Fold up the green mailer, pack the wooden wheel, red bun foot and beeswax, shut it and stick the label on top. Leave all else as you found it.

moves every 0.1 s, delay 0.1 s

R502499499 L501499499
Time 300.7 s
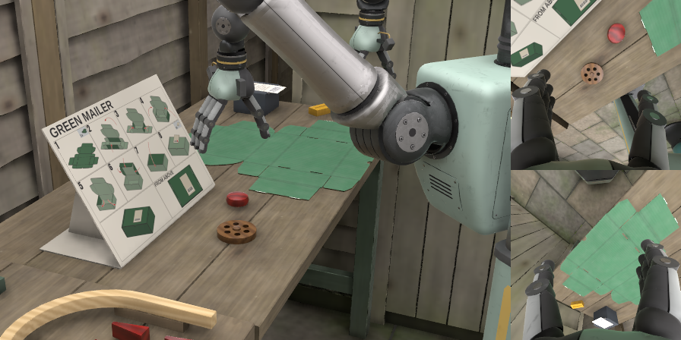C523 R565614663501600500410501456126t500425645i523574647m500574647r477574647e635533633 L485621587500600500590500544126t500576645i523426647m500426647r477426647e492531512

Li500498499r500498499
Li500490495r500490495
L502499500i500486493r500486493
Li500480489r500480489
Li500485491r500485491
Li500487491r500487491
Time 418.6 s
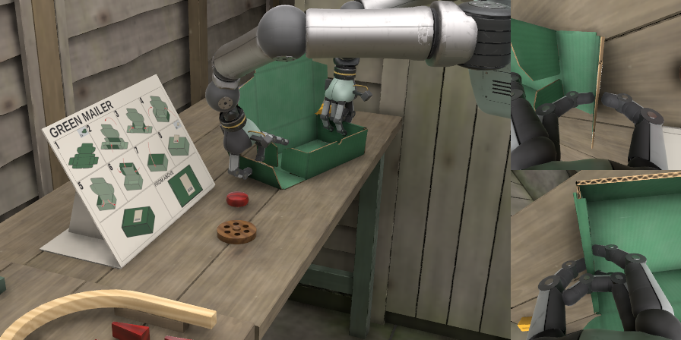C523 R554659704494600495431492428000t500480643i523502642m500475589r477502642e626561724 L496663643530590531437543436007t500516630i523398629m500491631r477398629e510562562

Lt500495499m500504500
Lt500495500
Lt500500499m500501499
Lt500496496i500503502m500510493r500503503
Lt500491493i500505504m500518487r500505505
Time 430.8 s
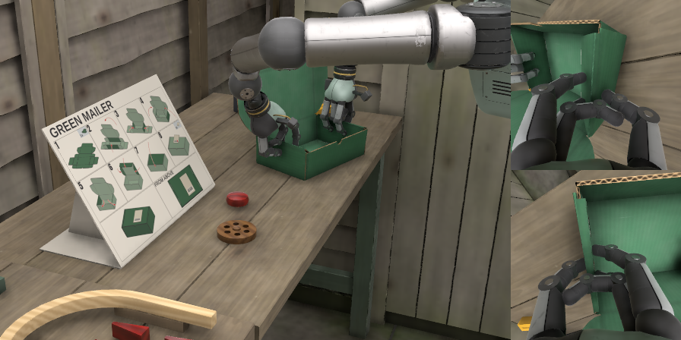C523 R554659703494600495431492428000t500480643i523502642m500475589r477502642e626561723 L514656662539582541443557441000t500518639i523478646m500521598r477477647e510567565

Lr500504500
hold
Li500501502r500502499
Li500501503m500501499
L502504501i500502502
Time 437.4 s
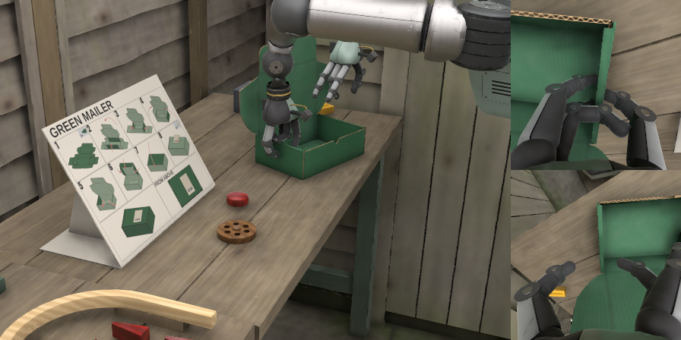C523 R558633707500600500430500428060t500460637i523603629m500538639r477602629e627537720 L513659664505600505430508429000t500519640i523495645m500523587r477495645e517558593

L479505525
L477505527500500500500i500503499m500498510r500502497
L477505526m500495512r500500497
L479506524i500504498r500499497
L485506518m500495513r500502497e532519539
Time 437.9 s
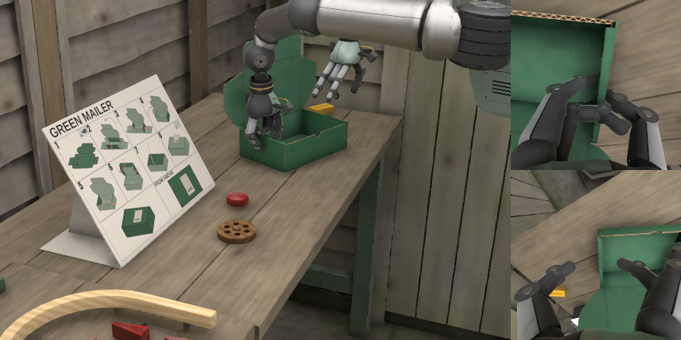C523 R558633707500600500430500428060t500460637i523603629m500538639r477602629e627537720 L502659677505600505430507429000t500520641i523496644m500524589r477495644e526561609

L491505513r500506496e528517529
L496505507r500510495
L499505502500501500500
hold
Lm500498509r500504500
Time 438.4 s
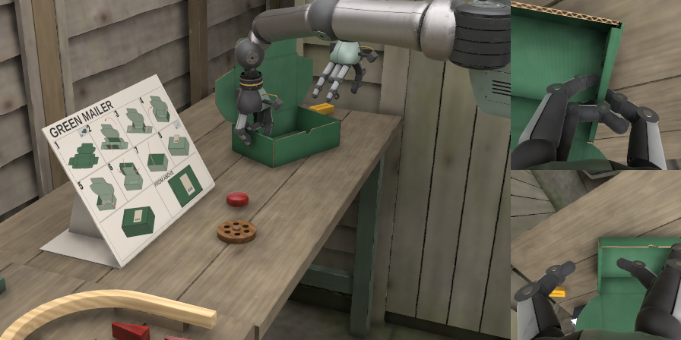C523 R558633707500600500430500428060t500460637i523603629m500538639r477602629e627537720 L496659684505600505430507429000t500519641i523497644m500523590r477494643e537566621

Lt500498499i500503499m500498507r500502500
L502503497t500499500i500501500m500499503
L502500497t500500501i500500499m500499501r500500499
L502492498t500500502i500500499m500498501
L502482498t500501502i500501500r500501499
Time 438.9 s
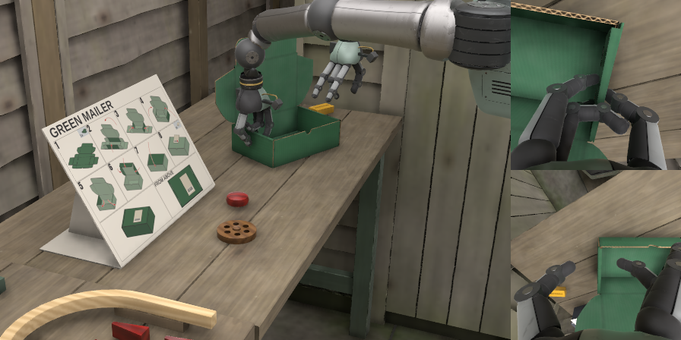C523 R558633707500600500430500428060t500460637i523603629m500538639r477602629e627537720 L496659684505600505429507430000t500520641i523496644m500523589r477493644e537565621

L502472497t500501502i500501500m500498501
L502469493t500511503i500477508m500492515r500476508
L502471479t500526503i500442506m500483526r500440505
L501473463500501500500t500530502i500431500m500472530r500422493
L502479452501504500500t500528500i500441490m500465523r500442488
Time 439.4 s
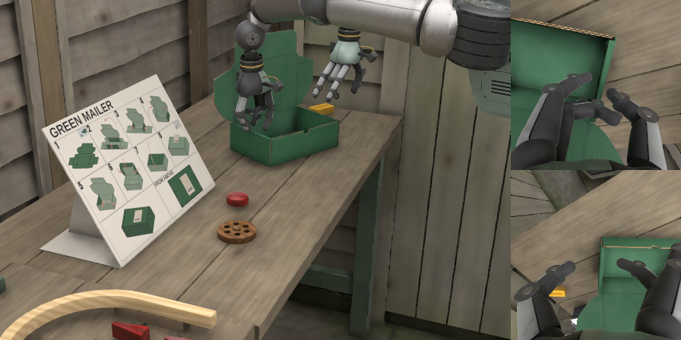C523 R558633707500600500430500428060t500460637i523603629m500538639r477602629e628537721 L496646681505600505429507429000t500529645i523474652m500516603r477470652e530555614

L506489448501506500500t500520499i500457483m500464517r500467487
L510495446501508501500t500511499m500469515r500482490e476489440
L512499446501509501500t500505499m500479511r500486490e482491442
L512501446501510501500t500502499i500488491m500486508r500490492
L512502446501510501500t500501500i500490492r500496496
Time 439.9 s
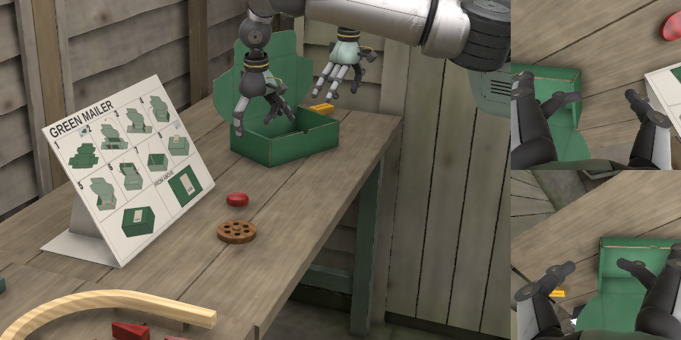C523 R558633707500600500430500428060t500460637i523603629m500538639r477602629e627537721 L499639653503600507422507438069t500556645i523407637m500469635r477404635e514545579

L511501447501510501500t500499500r500496496
L511501447501509501500t500497499
L511502448501509501500
L511503447501509501500t500496499e506505447
L510504447501508501500e510506448
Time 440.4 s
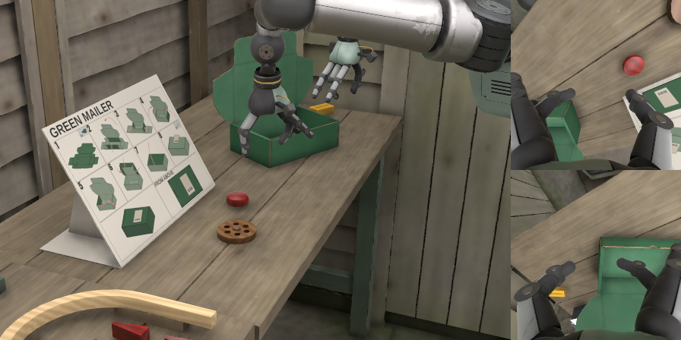C523 R558633707500600500430500428060t500460637i523603629m500538639r477602629e627537721 L504640624502600509412506454076t500556645i523398629m500462639r477404635e512546547

L510506447501508500500t500497500e514508449
L510508448501507500500t500497500
L509509449501506501500t500497500
L509510448501506501500t500496500
L509509448501507501500
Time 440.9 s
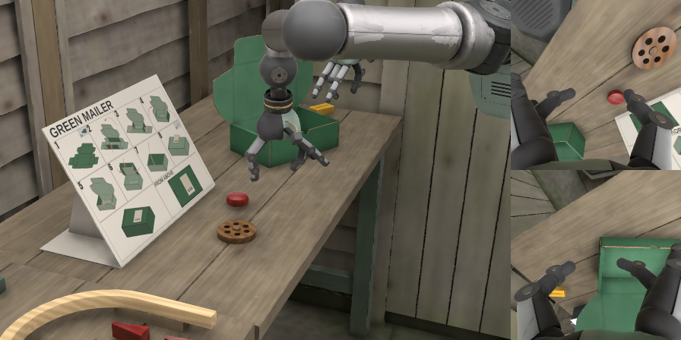C523 R558633707500600500430500428060t500460637i523603629m500538639r477602629e627538720 L509644594501599512406505467072t500552645i523397629m500462639r477404635e521553516

L509509448500507501500t500496500
L509510449500506501500
L509510449501506501500t500496500e540521462
L510510450501506501500t500496499e542513466
L507506466500504501500t500496498e528504480
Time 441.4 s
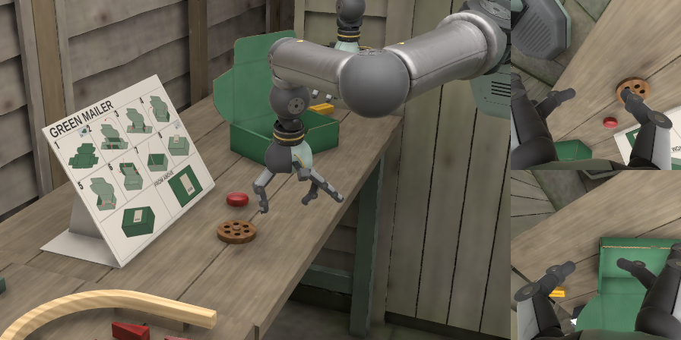C523 R558633707500600500430500428060t500460637i523603629m500538639r477602629e627537720 L513650566501599514402504479067t500547645i523397629m500462639r477404635e542566490

L503501487t500497497
Lt500497496
Lt500497496
Lt500497496
Lt500498497
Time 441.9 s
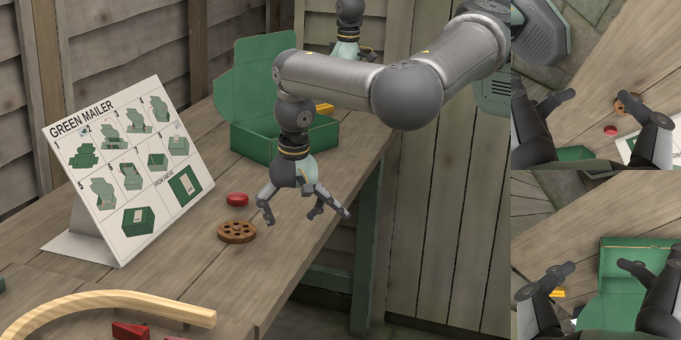C523 R558634707500600500430500428060t500460637i523603629m500538639r477602629e627537720 L514652557501599514402504483061t500542641i523397629m500462639r477404635e550567485

hold
L503498499
Lt500500499
hold
hold
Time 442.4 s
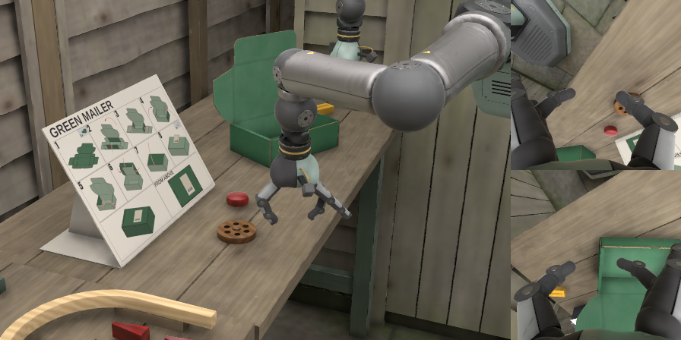C523 R558633707500600500430500428060t500460637i523603629m500538639r477602629e627537720 L515651557501599514402504483059t500539637i523397629m500462639r477404635e550567485

Lt500502500m500499500r500494494
Lt500508505i500505504m500493504r500499499
Lt500520509i500515511m500481508r500505503
Lt500529508i500523514m500475508r500513508
Lt500526504i500523513m500472503r500518509
Lt500516501i500516508m500482500
Lm500490499r500507502
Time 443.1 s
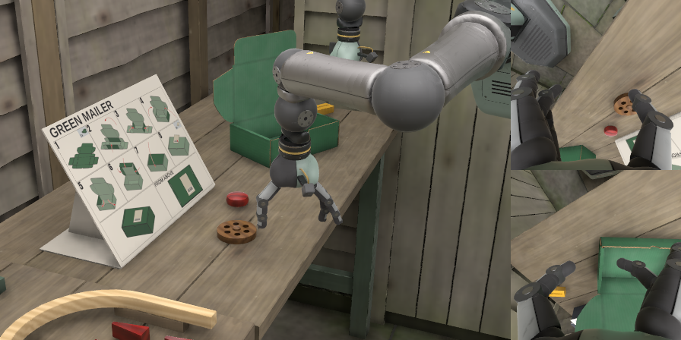C523 R558633707500600500430500428060t500460637i523603629m500538639r477602629e627537720 L515651557501599514402504483112t500566646i523418643m500436647r477418644e550567485

Lt500505499m500497500r500503500
hold
hold
Rt500499500i500499500
Rt500493505i500495505m500506504r500495505 Lt500501500
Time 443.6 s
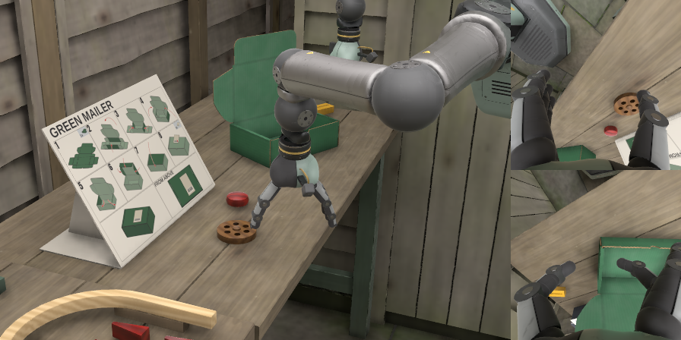C523 R558633707500600500430500428060t500460637i523603629m500538639r477602629e627537720 L515651557501599514402504483126t500575645i523426646m500426646r477427646e550567485

Rt500480509i500485511m500519508r500485511
Rt500471508i500477515m500525508r500477515
Rt500475504i500477513m500528503r500476513
Ri500484508m500518500
Rt500492499
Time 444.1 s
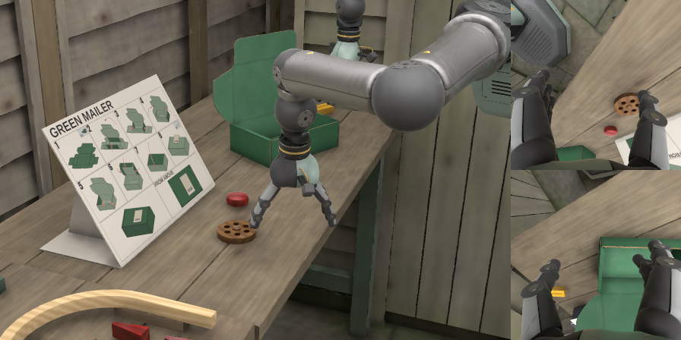C523 R558633707500600500430500428119t500431646i523579645m500569647r477579644e627537720 L515651557501599514402504483126t500576645i523426646m500426646r477427646e550567485

Rt500494499
Rr500499501
B502501498
B510507492
B524515482
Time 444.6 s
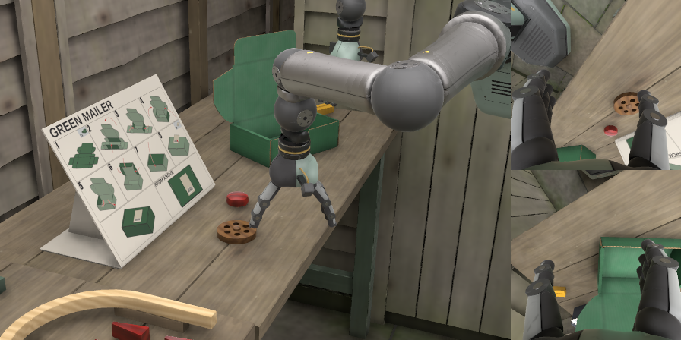C523 R558633707500600500430500429126t500424645i523574647m500574646r477574646e627537721 L514651557501599514401503483126t500576645i523426646m500426646r477426646e550567485

B536522473
B541525470
B537523472
B528517479
R508496498 B513508489
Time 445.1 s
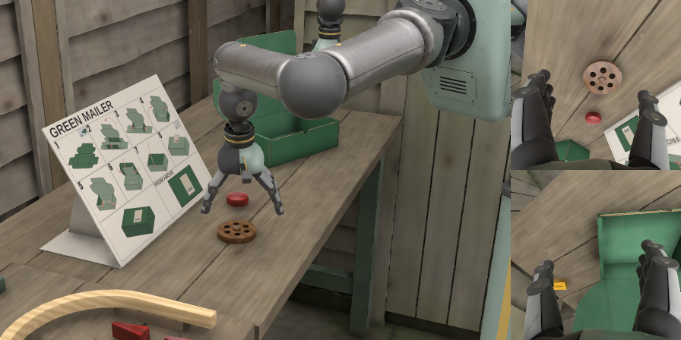C523 R546634719501600500423501436126t500424645i523574647m500574646r477574647e618538725 L488653575503599514400504493126t500576645i523426646m500426646r477426646e519567498

hold
hold
L502498500
hold
hold
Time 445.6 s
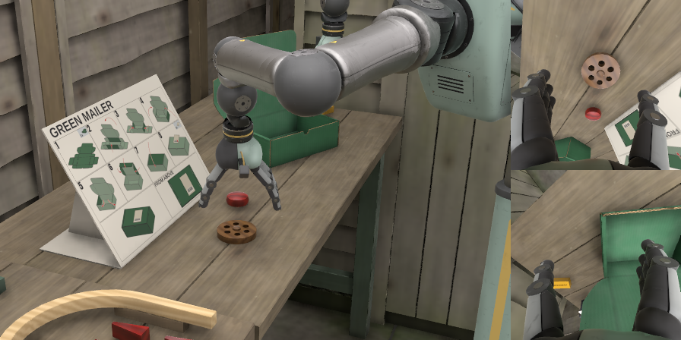C523 R548633720499600500423500437126t500424645i523574647m500574646r477574647e618537726 L489651576502599514400503494126t500576645i523426646m500426646r477426646e515567500

hold
hold
hold
hold
R511501508501486499500t500502500i500499500m500498500r500499500 L501508502495501501500t500498500i500501500m500501500r500502500
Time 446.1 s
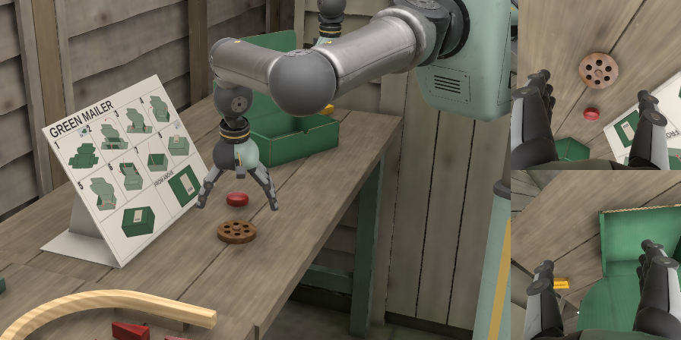C523 R547633720500600500423500437126t500424645i523574647m500574646r477574647e618537726 L487651576503599514400503494126t500576645i523426646m500426646r477426646e514567501

R521504515502472498500t500505500i500495500m500495500r500496500 L500518503491502502500t500495500i500505500m500505500r500505500
R525505519502467497500t500508500i500492500m500492500r500492500 L501521504490502502500t500495500i500505500m500505500r500505500
R525505519503466497500t500510500i500490500m500490500r500490500 L502520503493502502500t500495500i500505500m500505500r500505500
R523503519503466498500t500510500i500490500m500490500r500490500e513491502 L501520501496501501500t500496500i500505500m500505500r500505500
R521503521502467498500t500508500i500490500m500489500r500490500e511491501 L501519499t500496500i500505500m500505500r500505500
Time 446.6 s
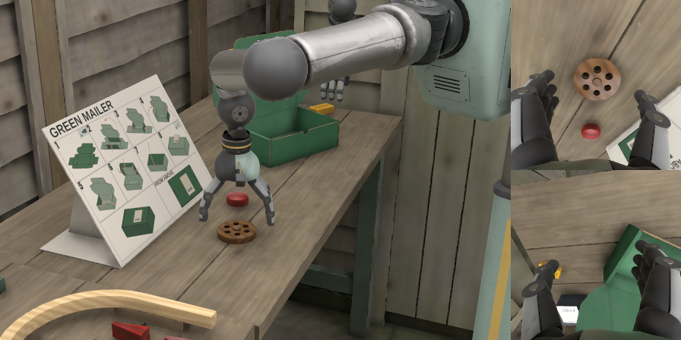C523 R558636729503600505466505406112t500433645i523564647m500564647r477564647e624535728 L487661577500600500400500497120t500570645i523432647m500432647r477433647e504564510

R516505527503467497500t500507500i500490500m500489500r500489500 L502515499t500497500i500504500m500505500r500505500
R510507535503467497500t500506499i500490499m500489500r500489499e503505503 L501509500t500497500i500504500m500504500r500505500
R498508542502470498500t500507499i500490499m500495500r500490499e496513503 L501504501500501501500t500497500i500504500m500504500r500505500
R490509548502473498500t500507499i500496500m500495500r500496500e487520502 Lt500497500i500504500m500504500r500505500
R485509550502475498500t500508500i500496500m500496500r500496500e479520498 L501499500t500496500i500504500m500504500r500505500
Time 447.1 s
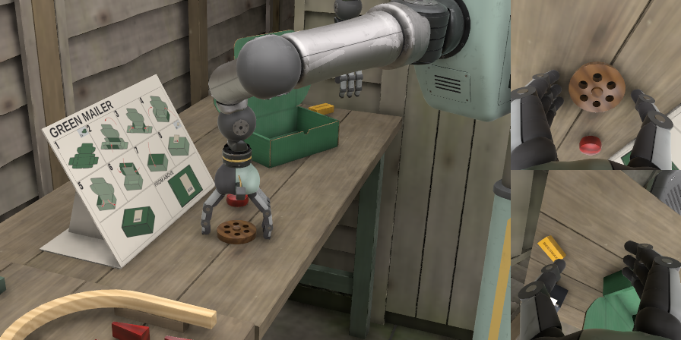C523 R561639748503599510525509404088t500444645i523549646m500550647r477549646e627535729 L487668577500600500400500497108t500565645i523439647m500439647r477441647e502564513

R483509550502477498500t500501500m500499500e474522495 Lt500496500i500504500m500504500r500505500
R483509549503477498500t500505501i500493500m500495500r500494500e470527493 Lt500496500i500504500m500505500r500505500
R484509546502478499500t500501500i500499500m500498500r500499500e468528490 Lt500496500i500505500m500505500r500506500
R490505528502486500500t500504500m500499500e478518492 Li500505500m500505500r500506500
R497501509t500505500i500499500m500498500r500499500 Lt500497499i500505500m500505500r500506500
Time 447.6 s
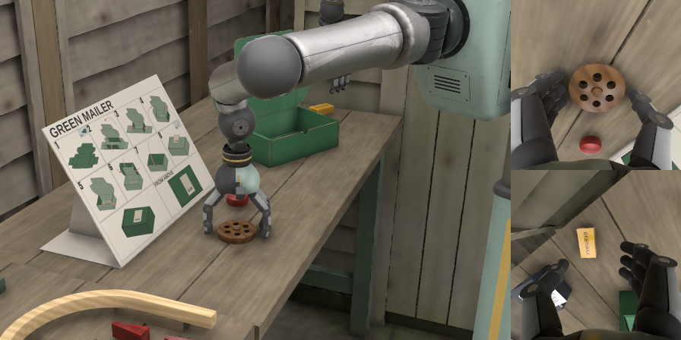C523 R552645774501599514563510423079t500449645i523544646m500545647r477544646e613548726 L487668577500600500400500497097t500559645i523445647m500445646r477447646e502564512

Rt500503499i500501500m500501500r500501500 Lt500496499i500505500m500505500r500506500
Li500505500m500505500r500506500
Rt500501500m500501500 Lt500496500i500505500m500505500r500506500
Lt500496500i500505500m500506500r500506500
Lt500495500i500505500m500506500r500506500
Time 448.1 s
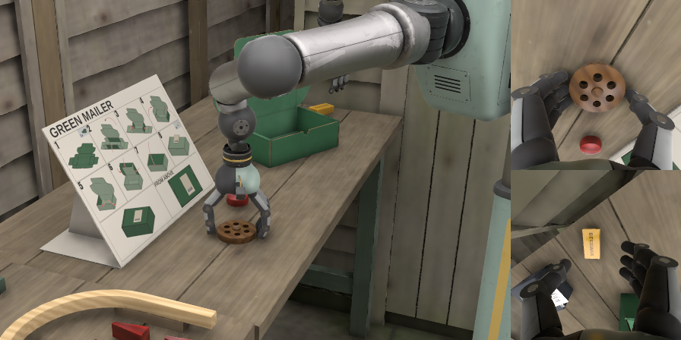C523 R552645775500599515564511424076t500452645i523545646m500546647r477545646e612549726 L487668577500600500400500497086t500555645i523451646m500451646r477455646e502564512

Lt500495500i500505500m500506500r500506500
Lt500495500i500505500m500501500r500505500
Lt500500501i500505500r500505500
Li500505500r500505500
L501498500t500501500i500505500
L501491500i500505500r500505500
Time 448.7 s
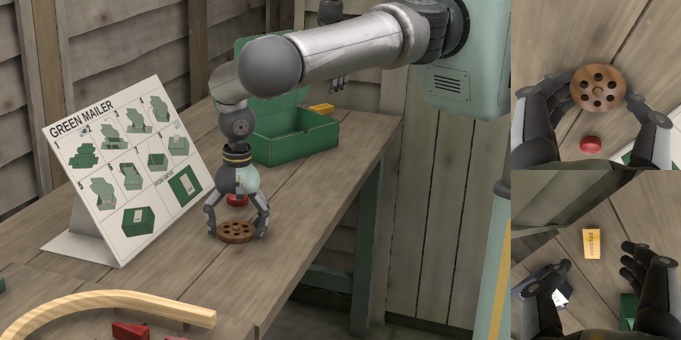C523 R552645775500599515564511424075t500453645i523546646m500546647r477545646e612549726 L487667577500600500400500497082t500553645i523458646m500453646r477462646e502564512

L501481500t500492500i500501500m500503500r500501500
L502466500t500483500i500504500m500507500r500504500
L502457499t500475498i500508499m500510500r500507499
L501470499t500476498i500511499m500511500r500510499
L501489499t500477498i500513499m500513500r500512499
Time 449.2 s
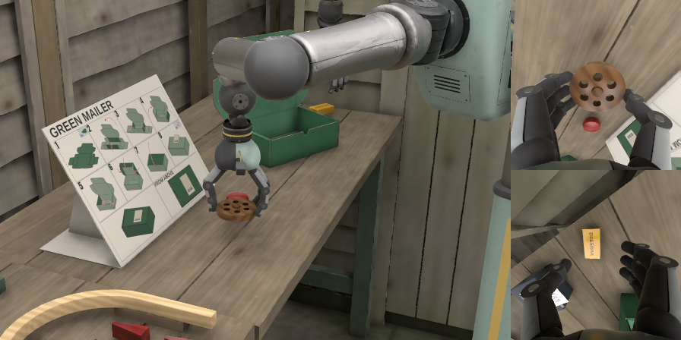C523 R552645775500599515564511424075t500453645i523546646m500546647r477545646e612549726 L487653577499600500400499497078t500550645i523458647m500454646r477462646e505564509

hold
hold
Lm500513499
hold
R503498499
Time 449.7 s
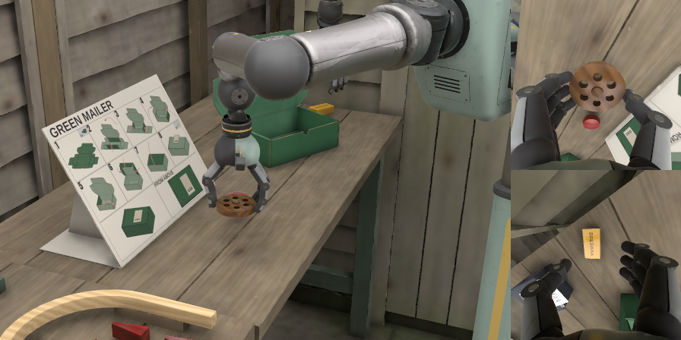C523 R552645775500599515564511424075t500453645i523546646m500546647r477545646e612549726 L487652577500600500400500497077t500550645i523458647m500454647r477463647e505564509

R504497499 L501499501
R504498499
hold
hold
L496491521
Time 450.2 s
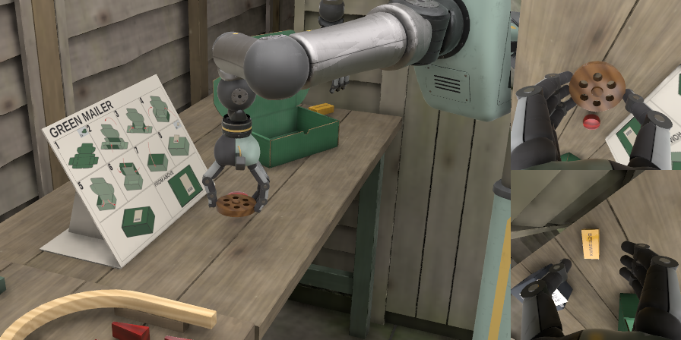C523 R552644775500599515564511424075t500453645i523546646m500546647r477545646e613548726 L487652577500600500400500497077t500550645i523458647m500454647r477463647e505564509

L492483542
L494482553
L499486553e470483550
L506490553e474477552
L511493552e479473556
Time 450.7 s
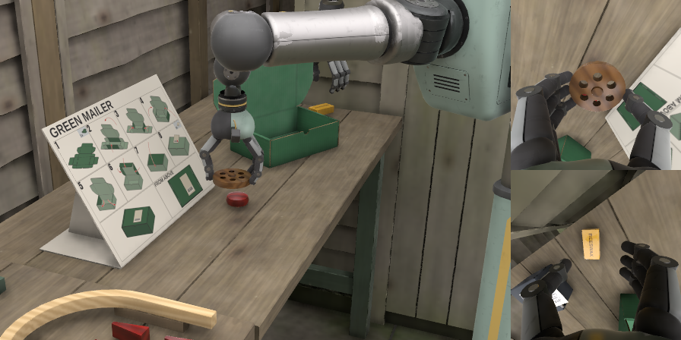C523 R552644775500599515564511424075t500453645i523546646m500546647r477545646e613548726 L485645601500600500400500497077t500550645i523458647m500454647r477463647e492558528

L512496551e484476558
L512496552
L513496553
L513497552e496488556
L513497553e501485558
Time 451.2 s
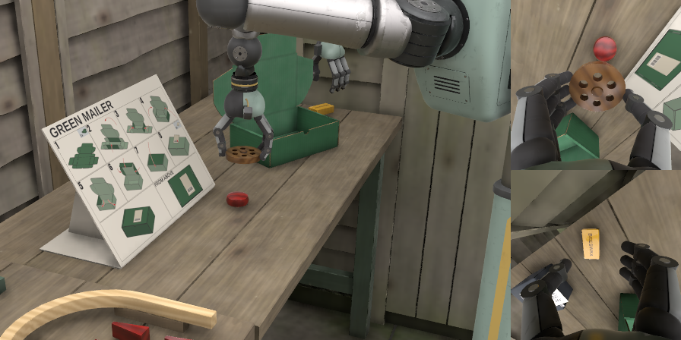C523 R552644775500599515564511424075t500453645i523546646m500546647r477545646e613548727 L491644630500600499400500497077t500550645i523458647m500454647r477463647e484547559

L512496552e505489557
L512496552e507497554
L513497552e510500553
L513497551e514501553
L512497552e517501551
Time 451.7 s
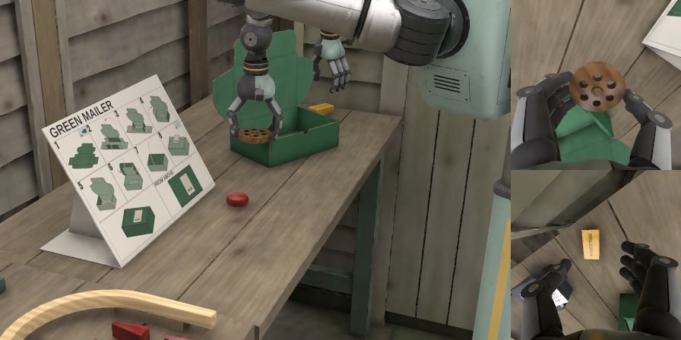C523 R552644775500599515564511424075t500453645i523546646m500546647r477545646e613548727 L498643660500600499400500498077t500550645i523458647m500454647r477463647e487542589

L512497552
L512497551
L513497551
L512500549
L510515541
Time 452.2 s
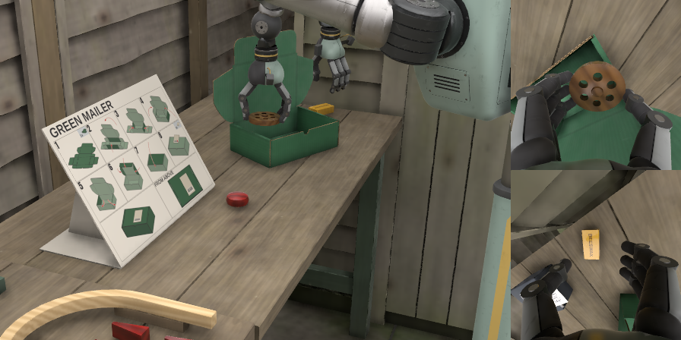C523 R553644775500599515564511424075t500453645i523546646m500546647r477545646e613548727 L505642689500600499400500498077t500550645i523458647m500454647r477463647e499544616

L507533529501499501500
L503545514
L500549503501500500500
L499537497
L500521497
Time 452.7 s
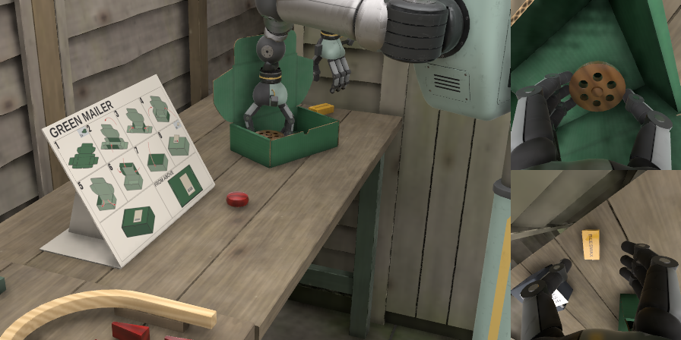C523 R553644775500599515564511424075t500453645i523546646m500546647r477545646e613548727 L507662700500600499400500497077t500550645i523458647m500454647r477463647e509558631

L501511498
L500505498
L500502498
hold
hold
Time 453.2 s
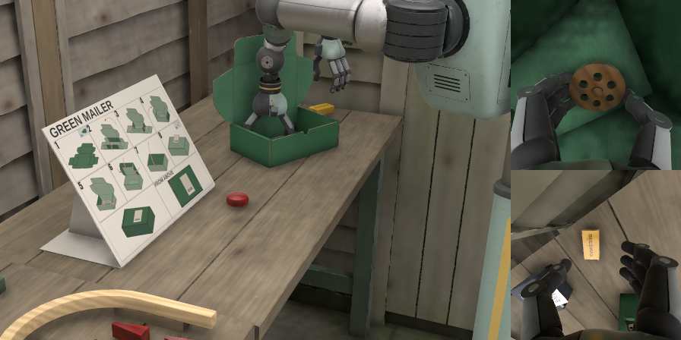C523 R553644775500599515564511424075t500453645i523546646m500546647r477545646e614548727 L507667700500600500400500497077t500550645i523458647m500454647r477463647e510562632

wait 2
Lt500488500i500507500m500507500r500506499
Lt500499500i500500501m500500501r500500501
Lt500501500i500499500m500499500r500499500
hold
Lt500501500i500499500m500499500r500499500
Li500499500m500499500r500499500
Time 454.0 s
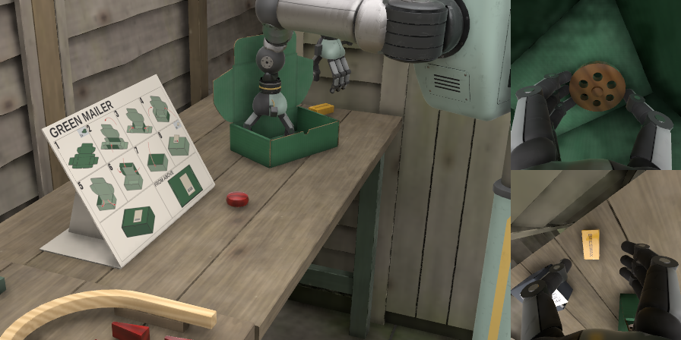C523 R553644775500599515564511424075t500453645i523546646m500546647r477545646e613548727 L507667700500600500400500497081t500552645i523456647m500453647r477461647e509562632

Lt500504500i500495500m500495500r500494500
Lt500508500i500490500m500492500r500486500
Lt500509500i500489500m500491500r500478499
Lt500505500m500495500r500478498
Lt500501500r500486498
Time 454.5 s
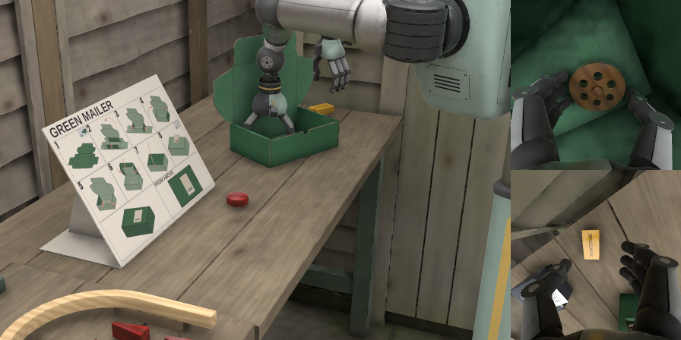C523 R553644775500599515564511424075t500453645i523546646m500546647r477545646e613548727 L507667700500600500400500497095t500558645i523448647m500446647r477450647e509562632

Lt500498500r500499500
Lr500505501
Lr500506501
hold
Lr500502500
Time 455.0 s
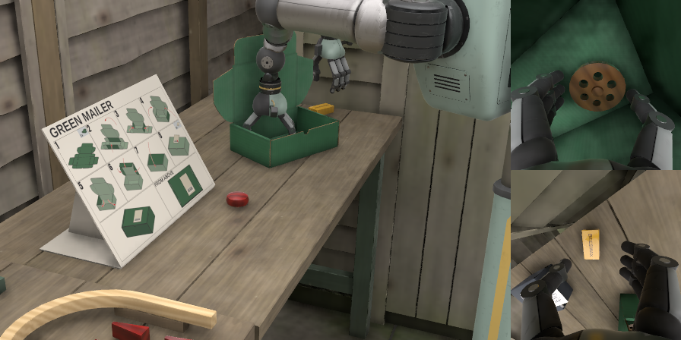C523 R553644775500599515564511424075t500453645i523546646m500546647r477545646e613548727 L507667700500600500400500497096t500557645i523444647m500444647r477442646e510562632

L500492498
L500481498r500501500
L500467499
L501456499
L499453490500498500500
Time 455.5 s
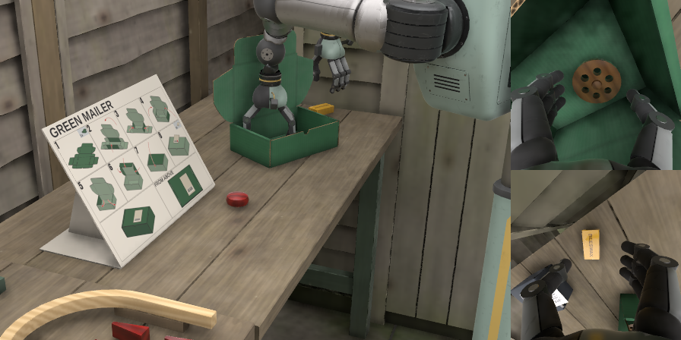C523 R553644775500599515564511424075t500453645i523546646m500546647r477545646e613548727 L507659700500600500400500497096t500558645i523444647m500444647r477444646e508557631

L496459476500494500500
L492472463500491500500e480473470
L489488453499488500500e477482464
L489498449499487499500e475495460
L489502448500487499500e475501456
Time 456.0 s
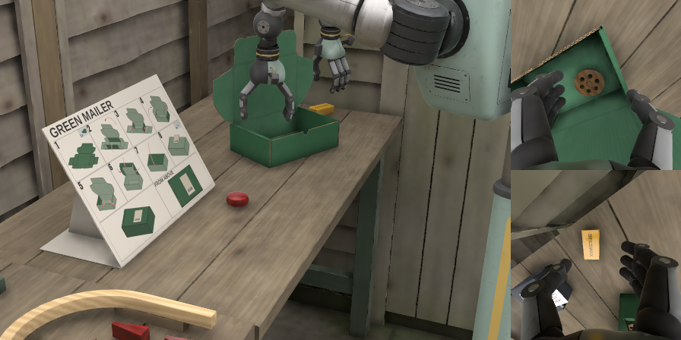C523 R553644775500599515564511424075t500453645i523546646m500546647r477545646e613548727 L504642686499600500401499484096t500558645i523444647m500444647r477444646e498543616

L489503449500487500500e478503456
L489503449500486500500e481504455
L489502449500487500500e485504456
L489502448499487500500e488504455
L489502450499487500500e491504455
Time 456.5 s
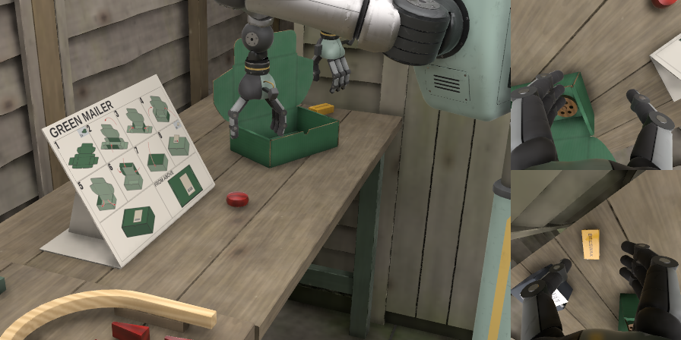C523 R553644775500599515564511424075t500453645i523546646m500546647r477545646e613548727 L497643658500600501408500460096t500558645i523444647m500444647r477444646e486544589

L489503450500487500500e494505454
L490502449500487500500
L490502449499487500500
L489502449499487500500
L490502450500487500500
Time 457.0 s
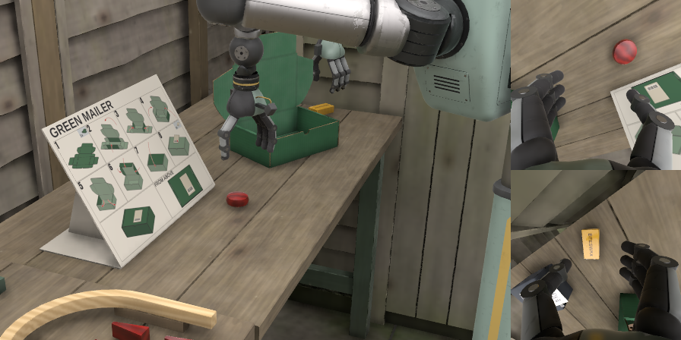C523 R552644775500599515564511424075t500453645i523546646m500546647r477545646e613548727 L491645630500600500421500438096t500558645i523444647m500444647r477444646e483547561

L493502461500490500500
L497501481500495500500
hold
L501499502499500500500
hold
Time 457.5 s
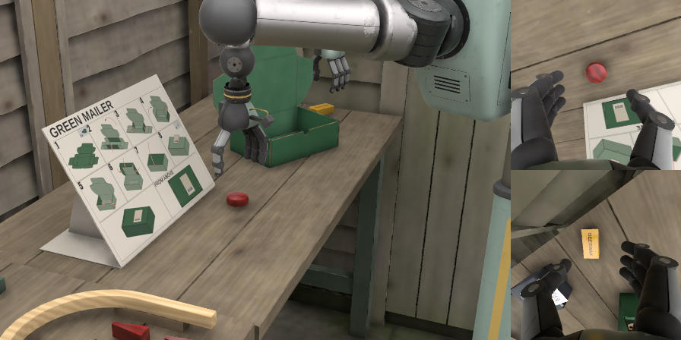C523 R552644775500599515564511424075t500453645i523546646m500546647r477545646e613548726 L487646614500600501431500427096t500558645i523444647m500444647r477444646e486551544

hold
R501498498500500500500
hold
L501498499
R502500500
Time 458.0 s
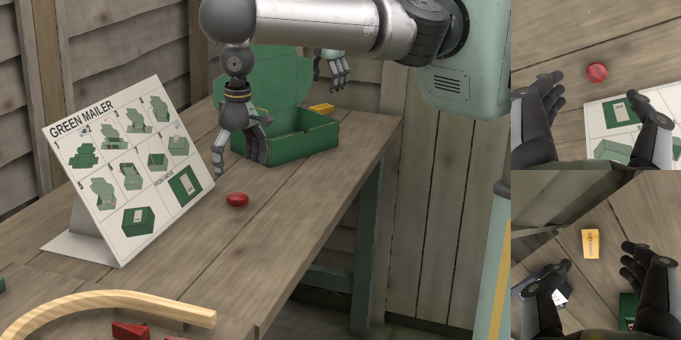C523 R552644775500599515564511424075t500453645i523546646m500546647r477545646e613548726 L487646614500600500431500427096t500558645i523444647m500444647r477444646e486551545

hold
L501499500
hold
L501501499t500498500i500501499m500501499r500502500
L501512499t500495500i500504499m500504499r500506500
L501524499i500504500m500504500
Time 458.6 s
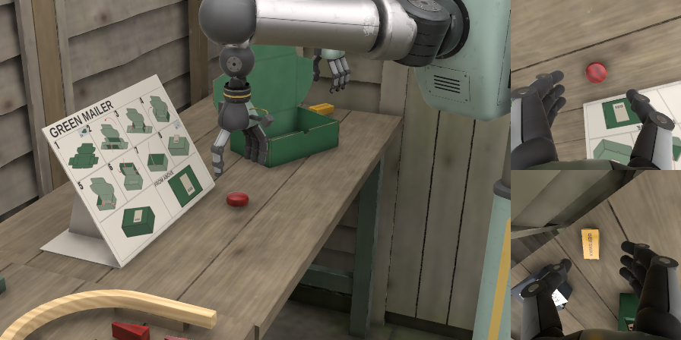C523 R552644775500599515564511424075t500453645i523546646m500546647r477545646e613548726 L487647614500600500431500427095t500557645i523445647m500445647r477445646e486551545

L502529499i500506500m500506500r500506500e497507510
L502529499i500506500m500506500r500506500
L501529500t500498500i500505500m500505500r500506500
L501528500t500497500i500505500m500505500r500506500
L501519499t500496500i500505500m500505500r500506500
